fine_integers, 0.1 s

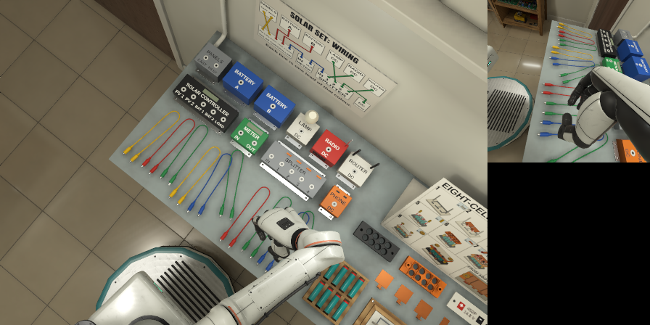R 530 -33 120, -32 -18 -93, 19 95 -25, 10, tips 24 43 154, 25 87 156, 9 61 104, -14 57 93, -30 55 84. Base. Camera 496 43 1404, 12 11 -99, 71 -70 1
52993,-3348,11982,-3235,-27974,3215,969,2427,4324,15375,2508,8706,15566,922,6140,10419,-1412,5724,9308,-3019,5545,8380,0,0,0

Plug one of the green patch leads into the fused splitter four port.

53004,-2762,9391,-1161,-27957,2414,590,2427,4724,15275,2508,8406,15466,922,6140,10319,-1412,5724,9108,-3019,5545,8280,-4,14,0
